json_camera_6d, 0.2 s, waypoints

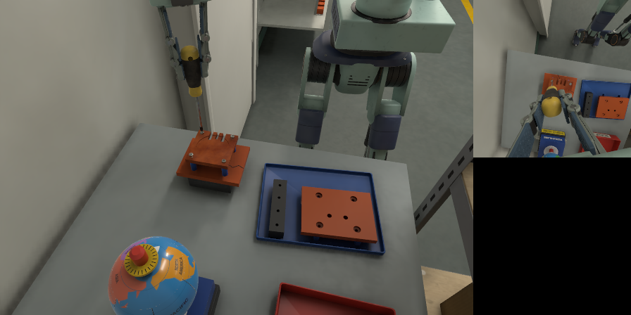R -84 -171 579, 3 66 75, 98 -16 11, 31. Base. Camera 589, -3 -66 -75
{"arm": {"position": [-0.084, -0.171, 0.579], "rotation": [-0.186, -0.731, 0.656, 0.982, -0.156, 0.105], "gripper": 0.031}, "base": [0.000, 0.000, 0.000]}

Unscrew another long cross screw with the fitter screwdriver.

{"arm": {"position": [-0.085, -0.172, 0.580], "rotation": [0.279, -0.724, 0.631, 0.960, 0.193, -0.202], "gripper": 0.022}, "base": [0.000, 0.000, 0.000]}
